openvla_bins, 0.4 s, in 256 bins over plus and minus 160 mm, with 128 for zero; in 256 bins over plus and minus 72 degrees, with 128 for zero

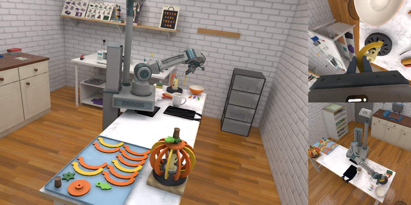R 323 -292 2187, -44 46 77, -22 78 -59, 19. Base. Camera 738, 11 -92 -38

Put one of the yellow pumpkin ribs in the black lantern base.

87 120 179 133 121 127 0 128 128 128
